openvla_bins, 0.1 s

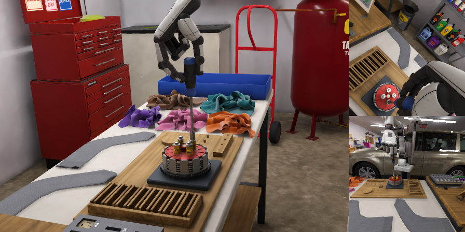R 39 -116 1024, 38 90 23, -91 32 25, 25, tips 21 43 176, 34 90 178, 9 89 177, -14 58 82, -31 59 74. Base. Camera 506, -4 -95 -30

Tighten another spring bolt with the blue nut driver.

128 128 128 130 160 139 19 128 128 128 128 128 128 128 128 128 128 128 128 128 128 128 128 128 128
